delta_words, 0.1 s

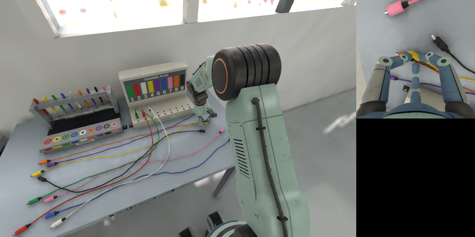R 149 605 550, 26 96 3, -96 26 -10, 17, tips 0 -17 146, 14 8 146, -14 8 145. Base. Camera 631, 0 73 69, 100 0 0

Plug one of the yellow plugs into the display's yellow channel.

R right 1 down 7 away 1 tipleft 3 open 3t500499501i502501501m499501501 B500500500
